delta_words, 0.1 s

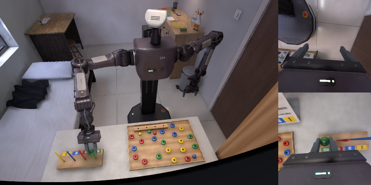R -273 807 332, 4 87 -49, -100 0 -9, 31. L 482 1053 991, 0 100 0, 99 0 12, 110. Base. Camera 1697, -1 71 70, 100 1 0

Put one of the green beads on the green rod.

R down 45 tipaway 0 close 10 L right 0 tipaway 0 B500500500
